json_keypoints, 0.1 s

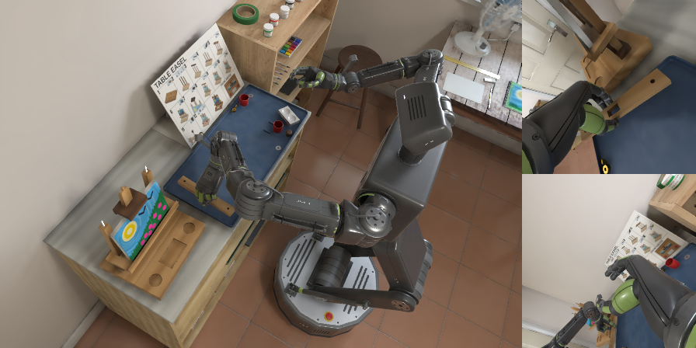R 445 -230 290, 26 94 23, 97 -25 -6, 51, tips 15 14 124, 23 79 125, 6 79 125, -10 40 66, -21 39 60. L 542 235 66, -13 2 -99, -10 -99 -1, 27, tips 16 -28 126, 23 -70 125, 3 -70 126, -10 -40 66, -21 -39 59. Base. Camera 162 795 1276, 18 -51 -84, -88 -47 10
{"right": {"points": [414.2, -342.6, 261.9, 410.8, -221.2, 292.0, 479.0, -238.8, 288.0], "thumb": [15.5, 13.9, 124.4], "index": [23.4, 79.4, 125.4], "middle": [6.4, 79.5, 125.4], "ring": [-9.7, 39.8, 66.1], "little": [-21.0, 38.9, 59.5]}, "left": {"points": [557.9, 232.3, 184.7, 539.6, 211.3, 65.7, 544.4, 258.1, 66.0], "thumb": [15.8, -27.9, 125.7], "index": [22.6, -70.1, 125.5], "middle": [2.7, -69.8, 125.5], "ring": [-9.9, -40.1, 66.3], "little": [-21.0, -38.9, 59.3]}, "base": [0.0, 0.0, 0.000]}

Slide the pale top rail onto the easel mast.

{"right": {"points": [414.2, -342.6, 261.9, 410.8, -221.3, 292.0, 479.0, -238.9, 288.0], "thumb": [15.5, 13.9, 124.5], "index": [23.3, 79.3, 125.4], "little": [-20.7, 38.8, 59.6]}, "left": {"points": [557.0, 234.2, 190.2, 539.1, 221.0, 71.2, 543.0, 252.9, 71.4], "thumb": [16.8, -44.9, 121.3], "index": [22.5, -63.8, 123.8], "middle": [3.4, -62.4, 122.8], "ring": [-10.0, -40.2, 66.5], "little": [-20.7, -38.9, 59.3]}, "base": [0.0, -0.1, 0.000]}
